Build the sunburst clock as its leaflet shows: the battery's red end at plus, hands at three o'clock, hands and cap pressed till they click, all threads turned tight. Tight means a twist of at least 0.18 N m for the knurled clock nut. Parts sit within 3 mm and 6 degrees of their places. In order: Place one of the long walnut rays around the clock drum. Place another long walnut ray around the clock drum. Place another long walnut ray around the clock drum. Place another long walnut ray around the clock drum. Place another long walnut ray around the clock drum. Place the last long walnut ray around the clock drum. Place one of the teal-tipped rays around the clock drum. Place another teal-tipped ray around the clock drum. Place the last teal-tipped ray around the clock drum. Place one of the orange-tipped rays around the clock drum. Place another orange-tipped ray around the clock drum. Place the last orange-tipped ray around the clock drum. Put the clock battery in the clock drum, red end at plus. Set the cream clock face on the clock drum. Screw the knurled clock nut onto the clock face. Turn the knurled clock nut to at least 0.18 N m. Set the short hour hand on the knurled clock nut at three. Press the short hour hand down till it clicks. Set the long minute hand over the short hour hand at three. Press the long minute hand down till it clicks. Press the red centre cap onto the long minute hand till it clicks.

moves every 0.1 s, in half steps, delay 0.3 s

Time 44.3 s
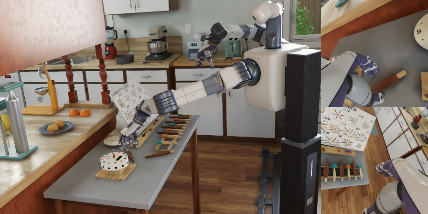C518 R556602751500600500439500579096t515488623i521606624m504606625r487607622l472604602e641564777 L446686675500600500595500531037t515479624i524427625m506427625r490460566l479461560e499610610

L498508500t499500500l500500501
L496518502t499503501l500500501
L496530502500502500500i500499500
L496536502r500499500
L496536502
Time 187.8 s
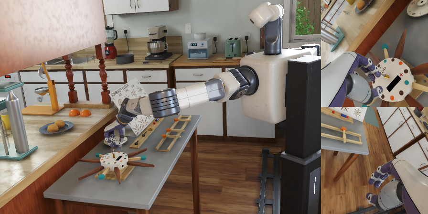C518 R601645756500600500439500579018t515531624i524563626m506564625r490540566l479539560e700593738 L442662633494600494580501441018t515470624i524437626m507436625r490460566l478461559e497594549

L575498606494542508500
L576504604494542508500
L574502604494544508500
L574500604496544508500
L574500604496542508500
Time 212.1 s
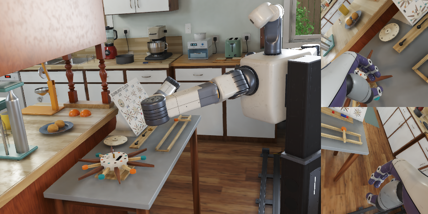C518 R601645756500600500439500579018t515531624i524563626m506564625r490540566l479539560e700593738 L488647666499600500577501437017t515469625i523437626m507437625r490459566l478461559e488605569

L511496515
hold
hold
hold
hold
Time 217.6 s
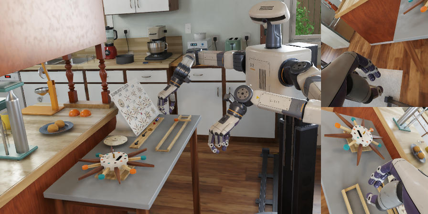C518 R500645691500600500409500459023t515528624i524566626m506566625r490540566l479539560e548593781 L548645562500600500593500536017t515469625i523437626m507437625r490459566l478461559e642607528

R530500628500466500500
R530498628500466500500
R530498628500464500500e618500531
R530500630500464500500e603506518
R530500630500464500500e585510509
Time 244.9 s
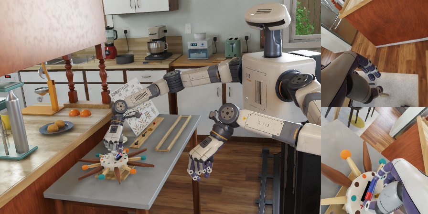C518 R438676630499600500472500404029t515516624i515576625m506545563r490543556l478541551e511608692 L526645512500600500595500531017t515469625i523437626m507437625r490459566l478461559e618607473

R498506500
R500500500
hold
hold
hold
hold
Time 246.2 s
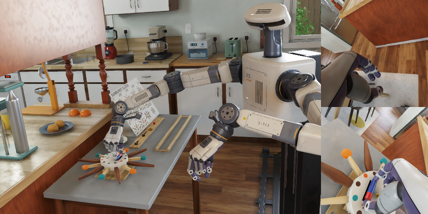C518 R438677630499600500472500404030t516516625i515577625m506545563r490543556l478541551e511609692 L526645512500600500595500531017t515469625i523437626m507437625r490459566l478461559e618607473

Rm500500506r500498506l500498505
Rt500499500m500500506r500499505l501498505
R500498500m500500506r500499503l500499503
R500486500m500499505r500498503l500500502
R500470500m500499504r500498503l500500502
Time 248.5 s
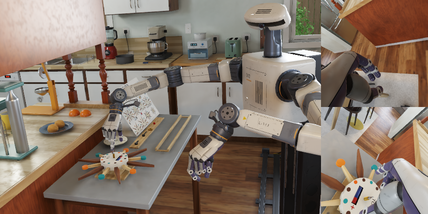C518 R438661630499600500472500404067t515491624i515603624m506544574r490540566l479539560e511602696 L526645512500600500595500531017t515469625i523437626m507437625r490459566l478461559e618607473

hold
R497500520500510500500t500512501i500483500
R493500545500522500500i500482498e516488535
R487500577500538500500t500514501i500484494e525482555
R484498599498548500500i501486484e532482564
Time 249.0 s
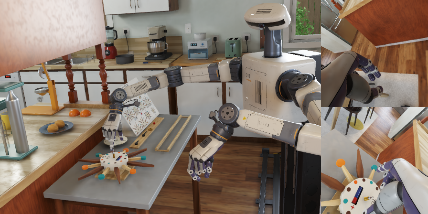C518 R438661631500600500470500405069t515489623i515602624m506544574r490540566l479539560e511602696 L526645512500600500595500531017t515469625i523437626m507437625r490459566l478461559e618607473

R481500619498558500500t500504498i501488486e538482570
R481498623500562502500t500506493i500497492
R481500623500562502500t501511485i501498497
R480500625500564500500t500511483i500499499
R479500623500562500500t500508490i500500499
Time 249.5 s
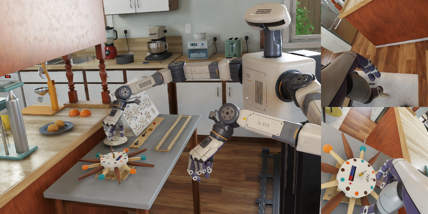C518 R434661653499600499436499423041t515504624i516576609m506544574r490540566l479539560e520597712 L526645512500600500595500531017t515469625i523437626m507437625r490459566l478461559e618607473

R479500623500562500500t499501502i500496499m500500499r500500499l500500499
R479500623500562502500t500501500i500499500m500500501r500500501l501500500e524486525
R480502625500564502500t500501498i500498499m500499500r499500500e515486517
R479504621500562502500t500504495i500498499m500500498r500500499l500500499
R479514621500562500500t501506497i501495498m500500497r500500497l500500497
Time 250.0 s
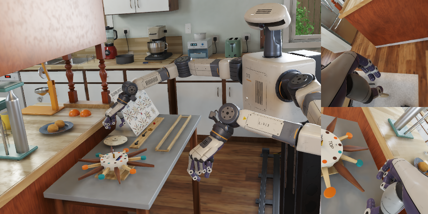C518 R429661685499600499405499468029t516516611i516575607m506544574r490540565l479539559e527594722 L526645512500600500595500531017t515469625i523437626m507437625r490459566l478461559e618607473

R482536603500554500500t501507498i501494499m500500497l501500497
R485564585502544500500t500499500i499503502m500500502r500500502l500500501
R491592555502528500500i499505502r500500502l500500502
R496602526502514500500
R498588506t500498500r500500501l500500501e482536469
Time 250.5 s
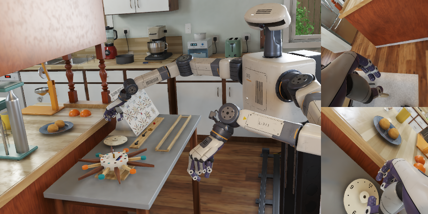C518 R424666714498600500402498519019t516523606i517570606m506543571r490540563l479539557e527596721 L526645512500600500595500531017t515469625i523437626m507437625r490459566l478461559e618607473

R498560500e486524475
R500528498
R502512498
hold
hold
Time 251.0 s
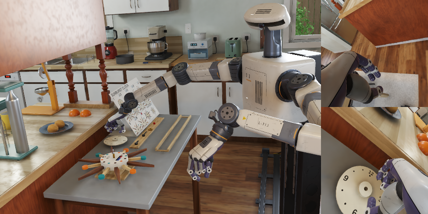C518 R423686720498600501404498529026t516519607i516575608m506544574r490540566l478539559e522604715 L526645512500600500595500531017t515469625i523437626m507437625r490459566l478461559e618607473

hold
R496512502
R492524502
R492534502500500502500
R492534500
R496528500
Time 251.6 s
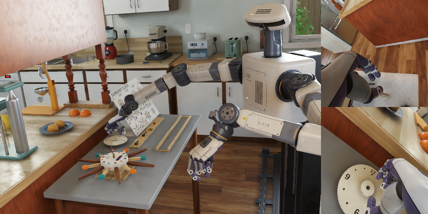C518 R422688720498600501404498529026t516519607i516575608m506544574r490540566l478539559e521607713 L526645512500600500595500531017t515469625i523437626m507437625r490459566l478461559e618607473

R498522500
hold
hold
hold
Rt501505500i501495500
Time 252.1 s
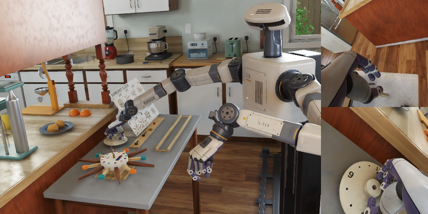C518 R421695720497600501404497529026t516519606i516575608m506544574r490540566l478539559e520612709 L526645512500600500595500531017t515469625i523437626m507437625r490459566l478461559e618607473

hold
R500502500i501495500
R500502500t500499500i500499500
Rt500500499i500497499m500500499r500500499
Rt500503499i501494498m500500497r500500497l501500498
Rt500506499i501493497
Rm500500497r500500497l501501497
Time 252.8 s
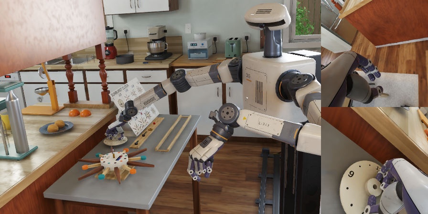C518 R421695720497600501404497529021t517521606i517571608m506544574r490540566l478539559e520612709 L526645512500600500595500531017t515469625i523437626m507437625r490459566l478461559e618607473

Rt501508499i501492498m500500497r500500497l501500497
Rt501508498m500500497r500500497
Rm500500497r500500497l500500498
Rm500500497r500500497l500500498
hold
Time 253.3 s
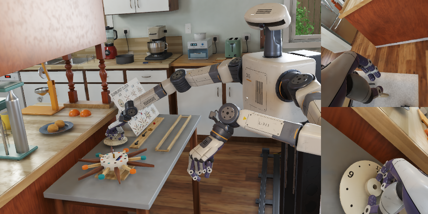C518 R421695720497600501404497529019t517522606i517570608m506544569r490540561l479539555e520612709 L526645512500600500595500531017t515469625i523437626m507437625r490459566l478461559e618607473

R500498500m500500497r500501497l500501498
R500484500
R498466500
R498446500m500501498r499501499l500501499
R500428500
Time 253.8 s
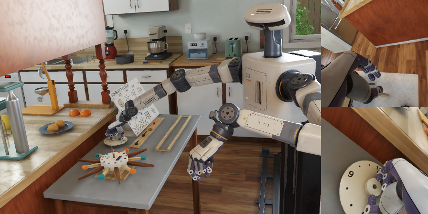C518 R421693720497600501404497529019t517523607i517570608m506544565r491541557l479540552e520611710 L526645512500600500595500531017t515469625i523437626m507437625r490459566l478461559e618607473

R502406496e516442535
R501388486r500502499l500501499
R505392458
R510412427
R512446397
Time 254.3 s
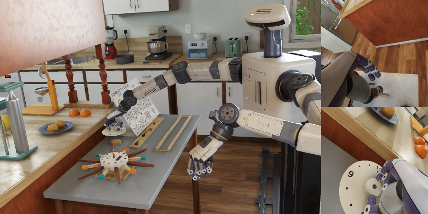C518 R421671718497600501404497529020t517523607i517570608m506545563r490542556l478542551e524599718 L526645512500600500595500531017t515469625i523437626m507437625r490459566l478461559e618607473

R513474377e485480487
R512494367e476486473
R512498365500502500500e470492464
R516502367e467496458
R516498367e465496452
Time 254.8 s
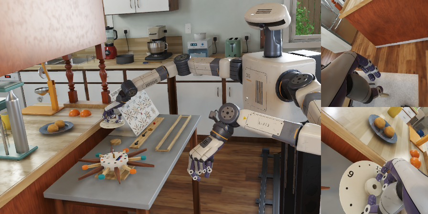C518 R424661693497600501404496529020t517523607i517570608m506545563r490543556l478542551e523591718 L526645512500600500595500531017t515469625i523437626m507437625r490459566l478461559e618606473

R514498369e463498444
R514500367e460496434
R514500369e462498430
R514500373e461498422
R512506395
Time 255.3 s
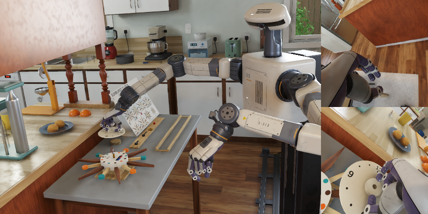C518 R428661659496600501405496530020t517523607i517570608m506545563r490543556l478542551e514591704 L526645512500600500595500531017t515469625i523437626m507437625r490459566l478461559e618607473

R509514421
R506528460
R501536484
R500526498
R500512500
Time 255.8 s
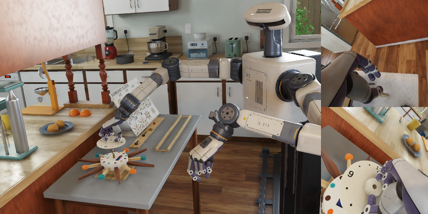C518 R431664635497600501405496530020t517523607i517570608m506545563r490543556l478542551e508592689 L526645512500600500595500531017t515469625i523437626m507437625r490459566l478461559e618606473

hold
hold
hold
R502500500
R504500496498500500500
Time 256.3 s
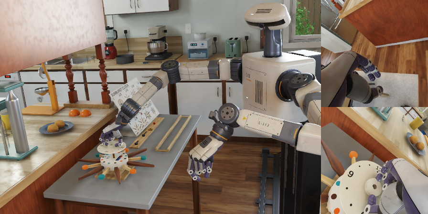C518 R431668635497600501405497530020t517523607i517570608m506545563r490543556l478542551e508594688 L526645512500600500595500531017t515469625i523437626m507437625r490459566l478461559e618606473

R507502492
R507502492498500500500
R508502494498498500500
hold
R502502498
R500506500
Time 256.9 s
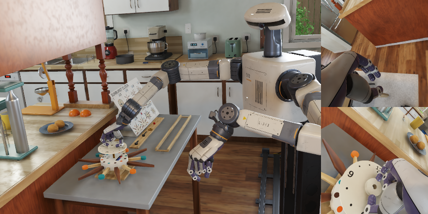C518 R432668634497600500405497530020t517523607i517570608m506545563r490543556l478542551e508594689 L526645512500600500595500531017t515469625i523437626m507437625r490459566l478461559e618606473

R500510500
R500512500
R500512500
R500510500
R500508500
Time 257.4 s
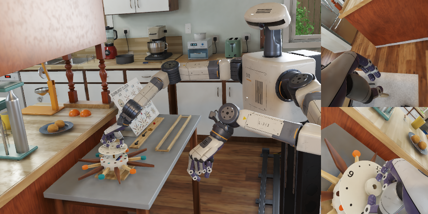C518 R433669633497600499404497529020t517523607i517570608m506545563r490543556l478542551e508595689 L526645512500600500595500531017t515469625i523437626m507437625r490459566l478461559e618606473

R500508500
R500510500
R500510500t499507497
R500510500
R500510500e498498494
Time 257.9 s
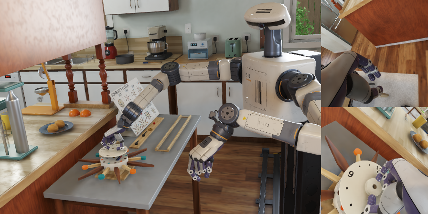C518 R433672633497600499404497529020t517523607i517570608m506545563r490543556l478542551e508597688 L526645512500600500595500531017t515469625i523437626m507437625r490459566l478461559e618606473

R500510500
R500506500
R500504500
R500502500
R500502500
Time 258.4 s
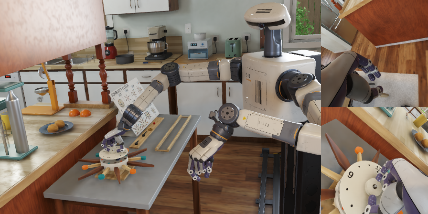C518 R433675633497600499404497529019t516523607i517570608m506545563r490543556l478542551e507597687 L526645512500600500595500531017t515469625i523437626m507437625r490459566l478461559e618606473

R500502500
R500504500
R500508500
R500510500
R500510500
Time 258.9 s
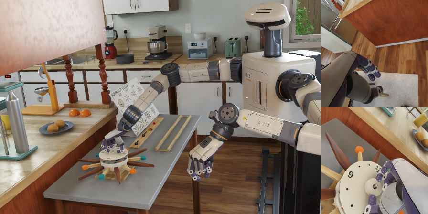C518 R432676633497600499404497529019t516523607i517570608m506545563r490543556l478542551e507598687 L526645512500600500595500531017t515469625i523437626m507437625r490459566l478461559e618606473

R500510500
R500510500
R500510500
R500510500
R500508502
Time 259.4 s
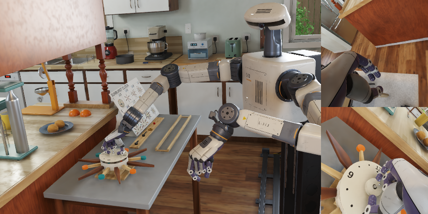C518 R432678633497600499404497529019t516523607i517570608m506545563r490543556l478542551e507599686 L526645512500600500595500531017t515469625i523437626m507437625r490459566l478461559e618606473

R500506502
R500504500
R500504500
R500504500
hold
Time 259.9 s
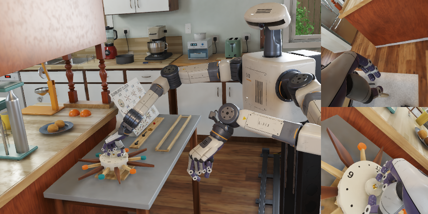C518 R432680633497600499404497529019t516523607i517570608m506545563r490543556l478542551e507600686 L526645512500600500595500531017t515469625i523437626m507437625r490459566l478461559e618606473

R500500500
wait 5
Rt500505499i501493498
Rt500502499i500498499
Rt500499500i500501500
Rt500496500i500503500
Rt499495501i499504500
Rt499496500
Rt499497500
Ri500501500
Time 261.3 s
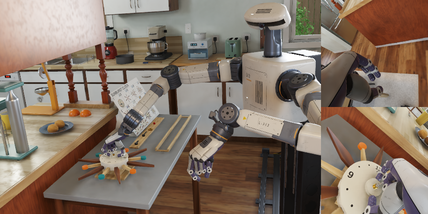C518 R432680633497600499404497529025t516519607i516574608m506545563r490543556l478542551e507600686 L526645512500600500595500531017t515469625i523437626m507437625r490459566l478461559e618606473

R500498502
R500480502t500499500
R500456500i500501500m500500501r500500501l500500501
R502422500t501501500m500499505r500498504l500498504
R510398499500498500500m500498507r500499503l500499503e506448528
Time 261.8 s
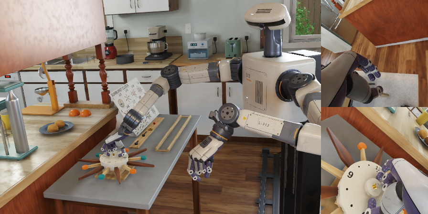C518 R433679634497600499404497529028t515517607i516575608m506545563r490543556l478542551e507600686 L526645512500600500595500531017t515469625i523437626m507437625r490459566l478461559e618606473

R532394504500488500500m500499508r500498506l501498505e517442549
R563412508500478498500i500500499m500500506r500499505l500500503
R591438512502468496500m500501504r500500504
R613458515502460496500r500500502l500500502
R625470516500456496500m500500501r500500502e558484591
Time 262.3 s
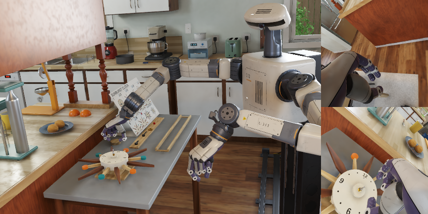C518 R439657634496600499402497522026t516518607i516576608m506543572r490541562l478540556e511588697 L526645512500600500595500531017t515469625i523437626m507437625r490459566l478461559e618606473

R627472516500456496500m500500501e564486588
R625474514502458496500r500500502l501500501e563496578
R615478513502460498500e560498564
R591484510500468498500e551502551
R560490506500478496500l500499501
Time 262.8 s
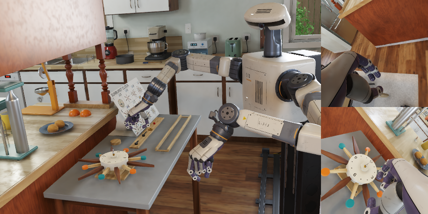C518 R472647639499600500402499482027t516518607i516576607m506544574r490541566l478540558e525585719 L526645512500600500595500531017t515469625i523437626m507437625r490459566l478461559e618606473

R530496502500488496500
hold
R500500500
hold
hold
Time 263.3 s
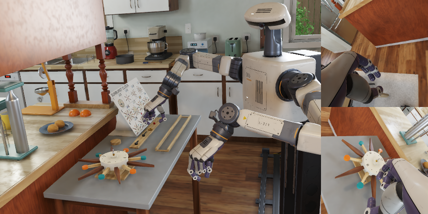C518 R483645640500600500405500469027t516518607i516576607m506544574r490541566l478539560e533585727 L526645512500600500595500531017t515469625i523437626m507437625r490459566l478461559e618606473

Lt500502500i500497500
Lt500510501i500487502m499506496
Lt500525502i498472502m498518477
Lt500536500i496466500m499518462
Lt501533497i493471496m500510459
hold
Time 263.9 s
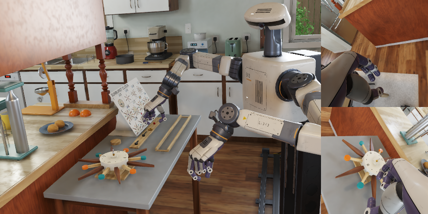C518 R483645640500600500405500469027t516518607i516576607m506544574r490541566l478539560e533585727 L526645512500600500595500531036t515485627i523417628m505450611r490459566l478461559e618606473

Li495493498m501500488
Lt500503499i498498499m500501495
Lm500501497
hold
B500500496
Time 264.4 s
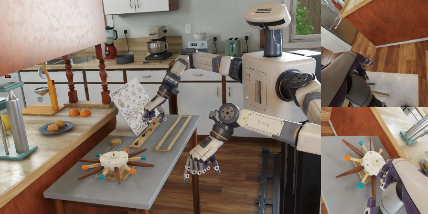C518 R483645640500600500405500469027t516518607i516576607m506544574r490541566l478539560e533585727 L526645512500600500595500531071t515512623i515396624m506456575r490459566l478461559e618606473

B500499490
B499499483
B498499476
B499498469
B499497462
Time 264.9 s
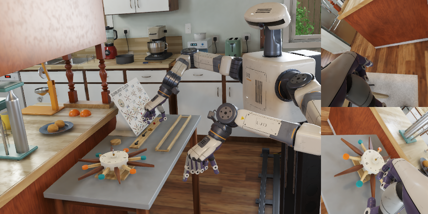C518 R484645644500600500404500471027t516518607i516576607m506544574r490541566l478539560e536585730 L523645515500600500596500529070t515512623i515398625m506456575r490459566l478461559e614606473

B498497456
B498497450
B498496445
B498496440
B498495434
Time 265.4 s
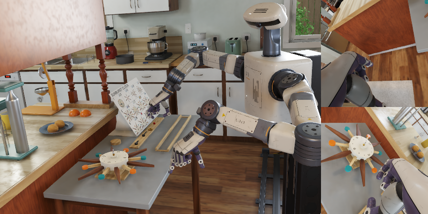C518 R491645668500600500401500487027t516518607i516576607m506544574r490541566l478539560e554585743 L508645535500600500599500512070t515512623i515398625m506456575r490459566l478461559e594606478

B498494430
B498494426
B498493423
B498493419
B499492417
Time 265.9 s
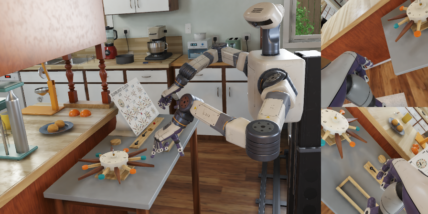C518 R507645699500600500400500510027t516518607i516576607m506544574r490541566l478539560e587585759 L494645565500600500599500490070t515512623i515398625m506456575r490459566l478461559e562606492

B500492415
B500492413
B500492413
B501491412
B502491413
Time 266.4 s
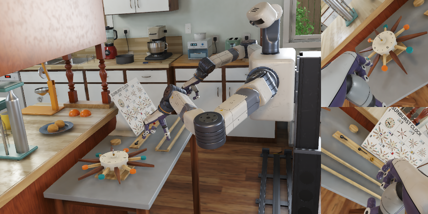C518 R541645738500600500409500542027t516518607i516576607m506544574r490541566l478539560e632585767 L484645616500600499590500457070t515512623i515398625m506456575r490459566l478461559e527606520

B502492415
B502493415
B502493418
B503493420
B504494423
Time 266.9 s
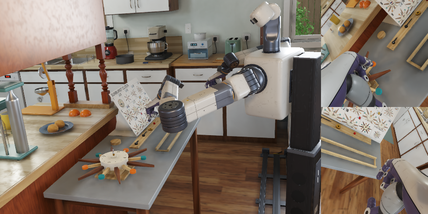C518 R578645762500600500425500566027t516518607i516576607m506544574r490541566l478539560e678585762 L489645661500600499575500433070t515512623i515398625m506456575r490459566l478461559e501606561

B503495427
B503495431
B503496435
B503496439
B503497446
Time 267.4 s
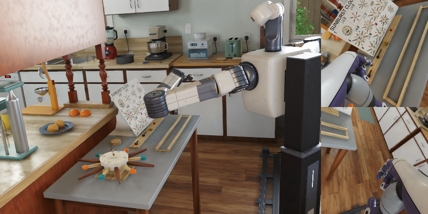C518 R622645774499600500448500586027t516518607i516576607m506544574r490541566l478539560e714585746 L506645704500600500551500414070t515512623i515398625m506456575r490459566l478461559e489606602

B503498452
B502498457
B502498463
B502499470
B501499476
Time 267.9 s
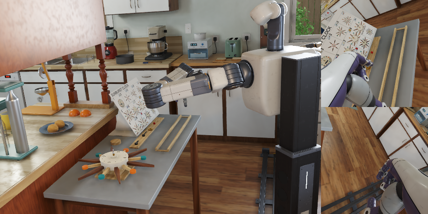C518 R646645774500600500464500593027t516518607i516576607m506544574r490541566l478539560e736585729 L521645725500600500536500407070t515512623i515397625m506456575r490459566l478461559e486606631

B501499484
B501500491
hold
hold
hold
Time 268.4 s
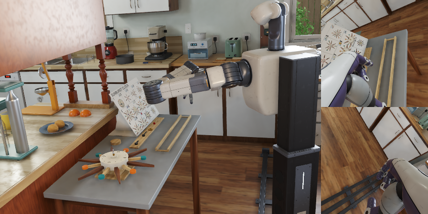C518 R658645773499600500471500596027t516518607i516576607m506544574r490541566l478539560e743585721 L529645734499600500529500404070t515512623i515397625m506456575r490459566l478461559e487606643

hold
hold
hold
L478500507t500485501i500511501
L455500519500498500500t500483500i500512501
L422500533500496500500t500485497i500512499
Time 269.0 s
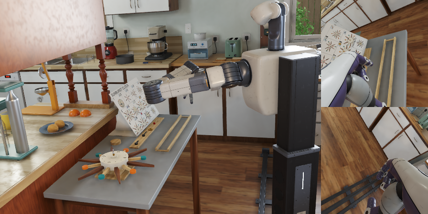C518 R658645773500600500471500596027t516518607i516576607m506544574r490541566l478539560e743585721 L528645734500600500529500404070t515512623i515397625m506456575r490459566l478461559e487606643

L396500542500494500500t500490491i500509490
L379500547500494500500t500488484i500512483
L373500550502494500500t501490486i501511484
L373500552502494500500t501489491i501510491
L375502552502492500500t500497496i501503497
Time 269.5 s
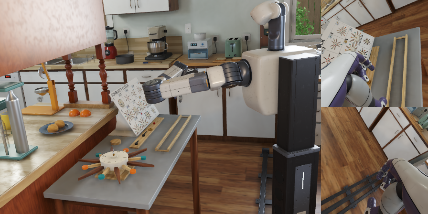C518 R657645773500600500471500596027t516518607i516576607m506544574r490541566l478539560e743585721 L504645744500600499532499405034t516487613i515420613m506456575r490459566l478461559e486605642

L383518549t500495499i501505500
L395538545500494502500t499499499i500502499
L418574533t500496499i500505498m500500497r500500498l501500499e510520533
L449602521500496502500t500501500i500502500m500500499r500501500l501500500e511528523
L477618509t501497499i501505499m500500498r500500499l501500499e513538513
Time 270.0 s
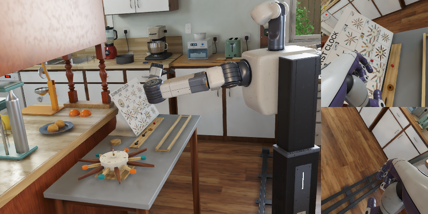C518 R658645773500600500471500596027t516518607i516576607m506544574r490541566l478539560e743585721 L477649755501600500537499407023t516479606i517427608m506456575r490459566l478461559e488608649

L494618504t500501501i500500501m500500501r500500501l500500501e515542509
L502620502t500495499i500504499m500500499r500500499l500500499e515540509
L504614500t500500501i499497501m500500502r500500501l500500501
L502592500
L502564500502500500500
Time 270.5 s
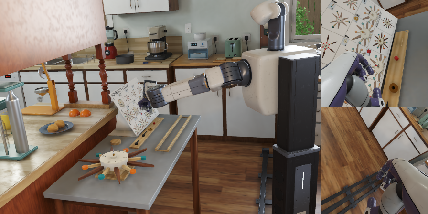C518 R658645773500600500471500596027t516518607i516576607m506544574r490541566l478539560e743585721 L470680758500600499538499408017t516476606i517432607m506456573r490460565l479461559e491616654

L500532500
L500512498
hold
hold
hold
